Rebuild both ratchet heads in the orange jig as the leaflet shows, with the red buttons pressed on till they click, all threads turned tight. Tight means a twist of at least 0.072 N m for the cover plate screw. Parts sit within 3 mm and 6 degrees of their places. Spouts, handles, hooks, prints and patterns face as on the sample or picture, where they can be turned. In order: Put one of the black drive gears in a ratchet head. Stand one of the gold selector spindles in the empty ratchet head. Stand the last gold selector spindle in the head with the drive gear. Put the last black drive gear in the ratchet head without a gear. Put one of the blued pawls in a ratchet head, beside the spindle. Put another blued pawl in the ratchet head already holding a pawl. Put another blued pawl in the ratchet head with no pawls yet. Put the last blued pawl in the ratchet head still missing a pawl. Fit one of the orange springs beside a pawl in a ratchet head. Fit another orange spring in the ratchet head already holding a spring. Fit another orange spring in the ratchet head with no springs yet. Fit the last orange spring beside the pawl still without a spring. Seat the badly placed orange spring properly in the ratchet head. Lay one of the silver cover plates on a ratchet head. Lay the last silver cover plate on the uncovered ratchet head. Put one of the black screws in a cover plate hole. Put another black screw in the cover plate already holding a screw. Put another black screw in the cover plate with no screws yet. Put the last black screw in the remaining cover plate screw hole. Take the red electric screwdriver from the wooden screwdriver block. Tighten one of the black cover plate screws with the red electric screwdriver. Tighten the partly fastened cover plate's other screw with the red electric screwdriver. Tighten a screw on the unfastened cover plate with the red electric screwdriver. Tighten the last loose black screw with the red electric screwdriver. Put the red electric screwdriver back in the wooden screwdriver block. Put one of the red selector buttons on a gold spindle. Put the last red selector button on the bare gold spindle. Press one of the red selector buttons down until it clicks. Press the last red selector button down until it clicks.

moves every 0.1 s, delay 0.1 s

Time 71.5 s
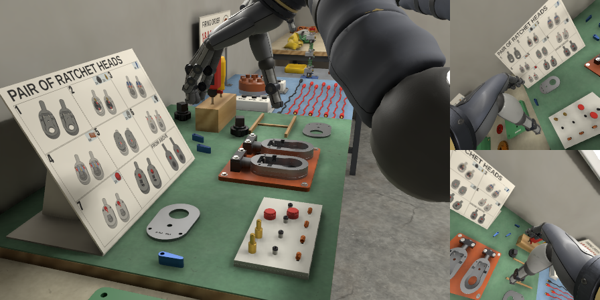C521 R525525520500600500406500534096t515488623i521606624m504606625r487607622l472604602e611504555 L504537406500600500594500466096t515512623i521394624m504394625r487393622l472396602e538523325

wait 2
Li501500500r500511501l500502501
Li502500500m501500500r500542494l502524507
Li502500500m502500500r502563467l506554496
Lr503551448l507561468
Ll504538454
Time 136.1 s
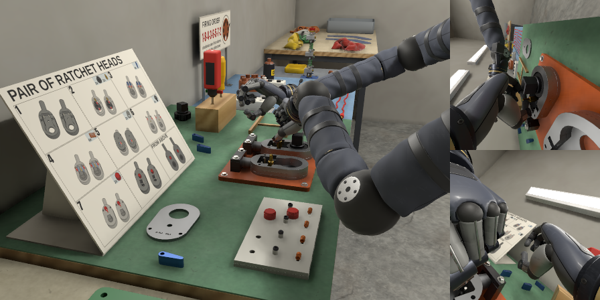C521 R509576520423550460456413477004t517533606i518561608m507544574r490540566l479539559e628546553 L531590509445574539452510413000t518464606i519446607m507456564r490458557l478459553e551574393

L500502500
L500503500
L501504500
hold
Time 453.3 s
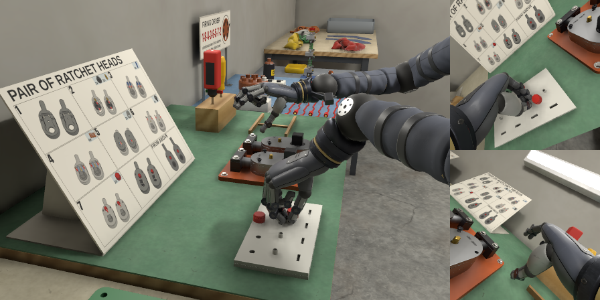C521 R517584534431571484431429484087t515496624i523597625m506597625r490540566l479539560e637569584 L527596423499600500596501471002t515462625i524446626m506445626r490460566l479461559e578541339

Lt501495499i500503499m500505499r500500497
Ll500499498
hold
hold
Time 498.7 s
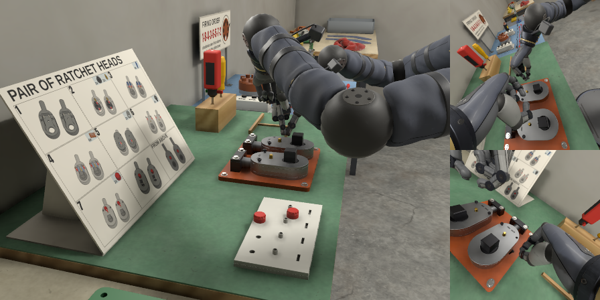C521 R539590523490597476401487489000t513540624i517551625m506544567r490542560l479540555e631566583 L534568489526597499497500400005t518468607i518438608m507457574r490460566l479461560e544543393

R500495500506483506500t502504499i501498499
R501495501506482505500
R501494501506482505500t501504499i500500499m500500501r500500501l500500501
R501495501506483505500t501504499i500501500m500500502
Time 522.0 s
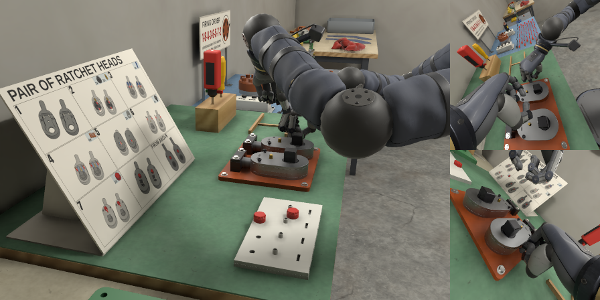C521 R541597518466594493407466484000t521544581i517548624m506544575r490540566l478539560e640579578 L534568489526597499497500400005t518468607i518438608m507457574r490460566l479461560e544544393

R498500498501515500500
R498500499501514500500
R498500499500512500500
R500498499500508500500
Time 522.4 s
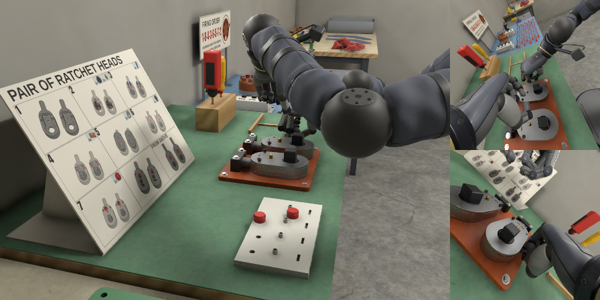C521 R540597518466594500406466500000t521544581i517547624m506544575r490540566l478539560e637586570 L534568489526597499497500400005t518468607i518438608m507457574r490460566l479461560e544544393

R502496500500505499500
R501494502500504497500
R499490504500504494500
R498487506500504491500
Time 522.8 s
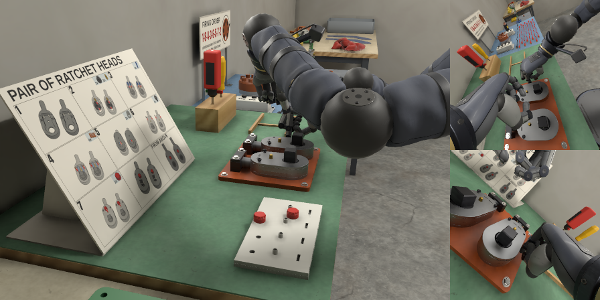C521 R541594519471596502405471508000t521544581i517548624m506544575r490540566l478539560e633586569 L534568489526597499497500400005t518468607i518438608m507457574r490460566l479461560e544544393

R498486507500504490500
R498488506499503491500
R499491504499502494500
R500495502500501497500
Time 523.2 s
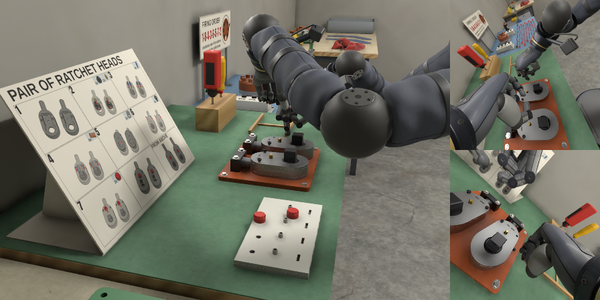C521 R541589522482598502402482512000t521544581i517548624m506544575r490540566l478539560e625583568 L534568489526597499497500400005t518468607i518438608m507457574r490460566l479461560e544544393

hold
hold
hold
R501504498500500503500
R501507496501499506500
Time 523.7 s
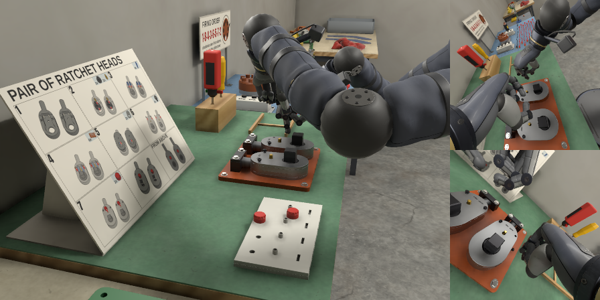C521 R541589522482598502402482512000t521544581i517548624m506544575r490540566l478539560e626583568 L534568489526597499497500400005t518468607i518438608m507457574r490460566l479461560e544544393

R503511494501498509500
R503514492501498511500
R502513493501498509500
R501510495501499506500
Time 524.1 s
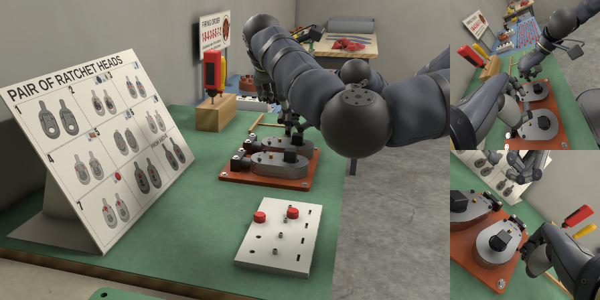C521 R541595519468595503406468509000t521544581i517548624m506544575r490540566l478539560e633587568 L534568489526597499497500400005t518468607i518438608m507457574r490460566l479461560e544544393

R499507497e506501501
R498505498
R497503500
R496502500
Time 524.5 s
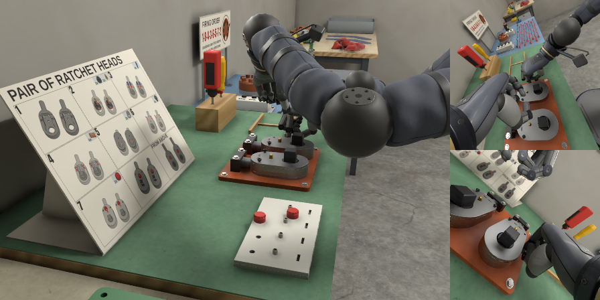C521 R541597518466594504407466509000t521544581i517547624m506544575r490540566l478539560e635587567 L534568489526597499497500400005t518468607i518438608m507457574r490460566l479461560e544543393

R495500500
R495499500
R495499500
R495500501
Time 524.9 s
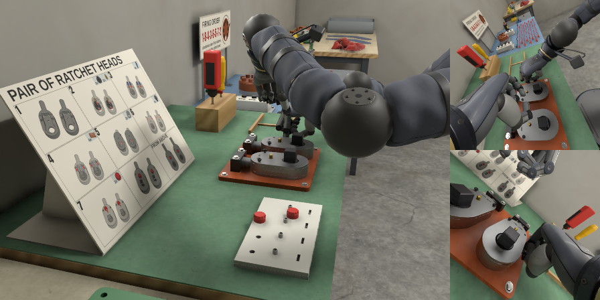C521 R539597518466594503406466509000t521544581i517547624m506544575r490540566l478539560e634587567 L534568489526597499497500400005t518468607i518438608m507457574r490460566l479461560e544543393

R496500500
R497499500
R499498500
R501496501500499499500
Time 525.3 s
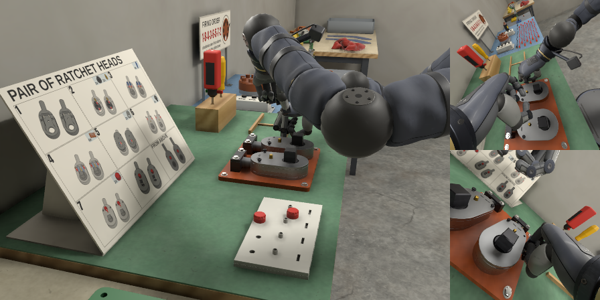C521 R537597519466594503406466509000t521544581i517547624m506544575r490540566l478539560e633587567 L534568489526597499497500400005t518468607i518438608m507457574r490460566l479461560e544543393

R501492504500497496500
R500489507500494491500i500501500
R498486510500492487500
R497484511500491485500
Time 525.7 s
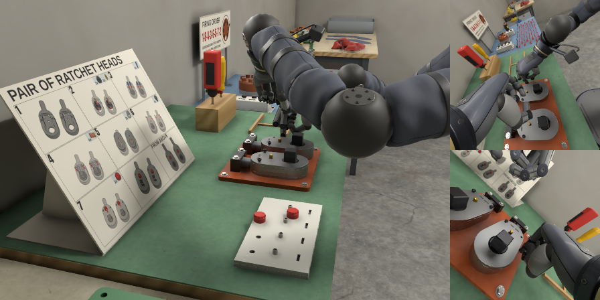C521 R538593521474597501403474503000t521544581i517548624m506544575r490540566l478539560e629581571 L534568489526597499497500400005t518468607i518438608m507457574r490460566l479461560e544543393

R498485509500491488500i500499500
R499489506500493491500i500498499
R500494503500497495500i500499500
R500498501500499498500i500501500
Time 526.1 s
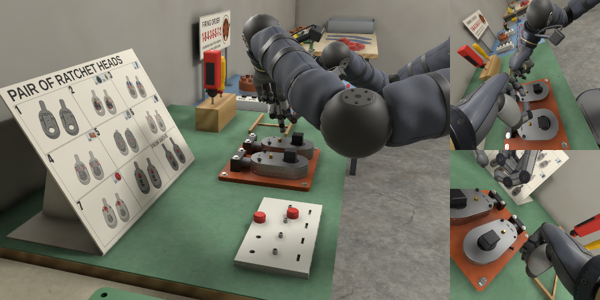C521 R538588524490600499401490492000t521544581i517546624m506544575r490540566l478539560e623575574 L534568489526597499497500400005t518468607i518438608m507457574r490460566l479461560e544543393

hold
hold
R500498500
R500495500i500502501
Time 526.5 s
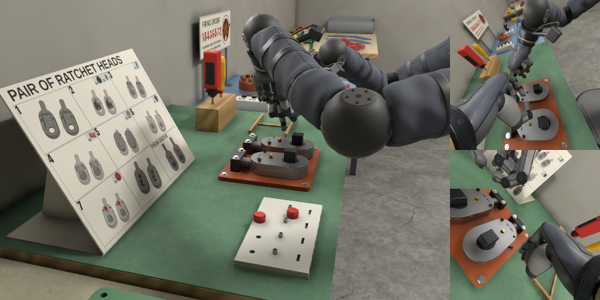C521 R538588524491600499401491491000t521544581i518546624m506544575r490540566l478539560e623575574 L534568489526597499497500400005t518468607i518438608m507457574r490460566l479461560e544543393

R500491500
R500489500
R500490500
R500494500
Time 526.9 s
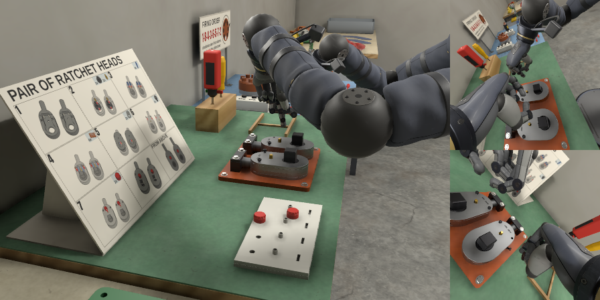C521 R538584524491600499401491491000t521544581i518547624m506544575r490540566l478539560e621573574 L534568489526597499497500400005t518468607i518438608m507457574r490460566l479461560e544543393

R500497500
hold
hold
hold
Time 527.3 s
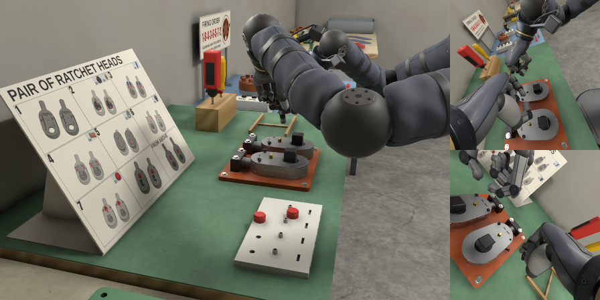C521 R537583524491600499401491491000t521544581i518548625m506544575r490540566l478539560e621573574 L534568489526597499497500400005t518468607i518438608m507457574r490460566l479461560e544543393

Rt500501502i499503501
Rt499498517i497517504
Rt497481538i497534504
Rt495458540i498544500
Rt496448524i500540496l501500500
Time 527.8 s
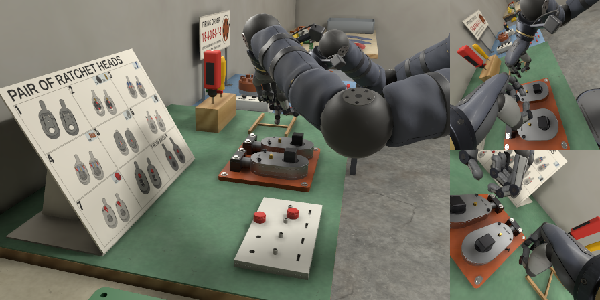C521 R537583524491600499401491491018t518528617i515578629m506544575r490540566l478539560e621573574 L534568489526597499497500400005t518468607i518438608m507457574r490460566l479461560e544543393

Rt498461506i501524496
Rt499482499i500513497
Rt500494499i500509497
Rt500497499
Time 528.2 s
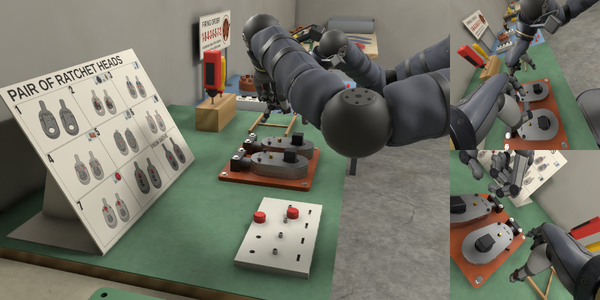C521 R537583524491600499401491491068t515490624i515601625m506544575r490540566l479539560e621573574 L534568489526597499497500400005t518468607i518438608m507457574r490460566l479461560e544543393

hold
hold
hold
hold
R500500500498500500500t500512501i500495500
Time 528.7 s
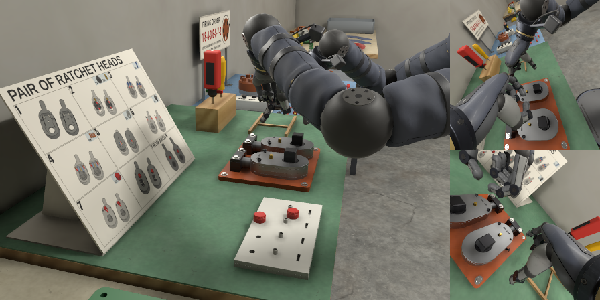C521 R537583524491600499401491491070t516488623i515601625m506544575r490540566l479539560e621573574 L534568489526597499497500400005t518468607i518438608m507457574r490460566l479461560e544543393

R500501500496500499500t500517501i500489500
R499503500493499498500t500517497
R498504500489497497500t500513489
R498505500485496495500t500512484i500493488
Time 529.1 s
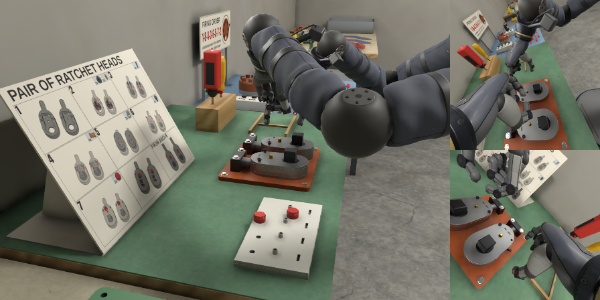C521 R537584524494599489401493490044t516508620i515590625m506544575r490540566l479539560e622574574 L534568489526597499497500400005t518468607i518438608m507457574r490460566l479461560e544543393

R498506500483496495500t500510486i500489482
R497507500483497495500t501513492i501490484
R497507499483497495500t501510497i501491492
R498506499484497495500t501512499i501489498
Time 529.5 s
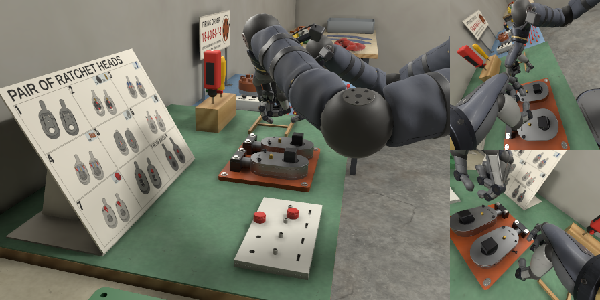C521 R536587523503593464401498486023t517522607i516576608m506544575r490540566l479539560e625576574 L534568489526597499497500400005t518468607i518438608m507457574r490460566l479461560e544543393

R498505500486497496500i502488500
R499504500490498498500i501489500
R499502500495499499500i501495500
Rt500499500i500499499
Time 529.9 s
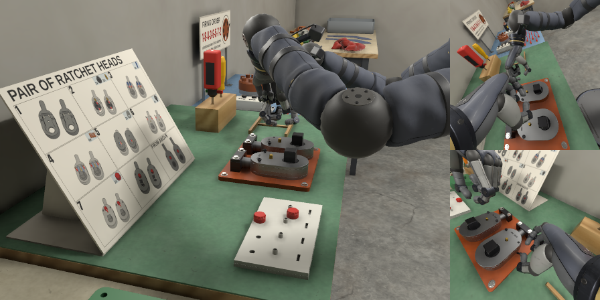C521 R536588522508587451401500483008t517530606i518564608m506544575r490540566l479539560e626578572 L534568489526597499497500400005t518468607i518438608m507457574r490460566l479461560e544543393

Rt500497500i501497499m500500498r500500498l500500498
Rt500499500i500498500m500500499r500500499l500500499
Ri500499500
Rt501504499i500498499m500500499r500500499l500500499
Rt501500500i500499500m500500501r500500501l500500501
